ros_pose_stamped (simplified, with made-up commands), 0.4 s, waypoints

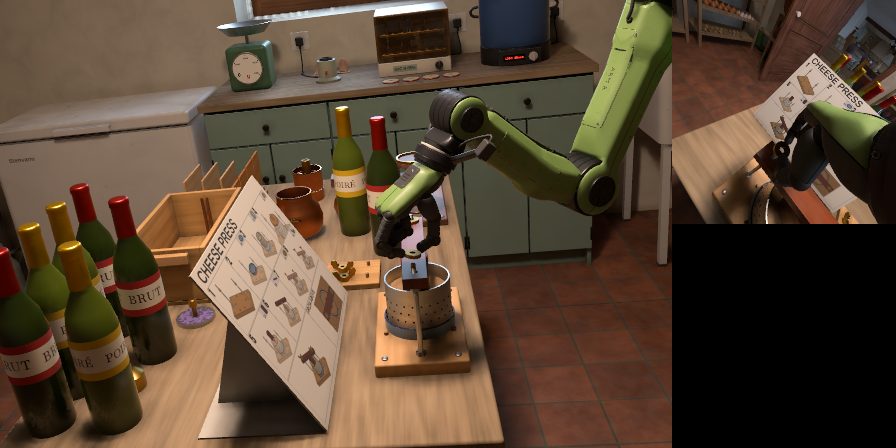R 564 -168 956, -1 3 -100, 100 -8 -1, 10, tips 17 29 107, 18 63 108, 6 45 62, -10 43 56. Base. Camera 1001 701 1408, -32 -87 -37, -91 39 -12
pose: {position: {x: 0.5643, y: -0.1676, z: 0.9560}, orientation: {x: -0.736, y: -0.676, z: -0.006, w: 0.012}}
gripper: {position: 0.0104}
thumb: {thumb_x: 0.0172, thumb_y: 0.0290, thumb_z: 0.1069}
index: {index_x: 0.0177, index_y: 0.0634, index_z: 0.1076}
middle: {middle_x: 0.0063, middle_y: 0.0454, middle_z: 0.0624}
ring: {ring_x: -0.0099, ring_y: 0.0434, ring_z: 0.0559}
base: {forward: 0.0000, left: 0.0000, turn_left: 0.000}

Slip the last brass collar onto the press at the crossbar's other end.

pose: {position: {x: 0.5654, y: -0.1681, z: 0.9468}, orientation: {x: -0.739, y: -0.673, z: -0.007, w: 0.013}}
gripper: {position: 0.0000}
thumb: {thumb_x: 0.0177, thumb_y: 0.0365, thumb_z: 0.1027}
index: {index_x: 0.0192, index_y: 0.0549, index_z: 0.1038}
middle: {middle_x: 0.0063, middle_y: 0.0455, middle_z: 0.0625}
ring: {ring_x: -0.0099, ring_y: 0.0435, ring_z: 0.0559}
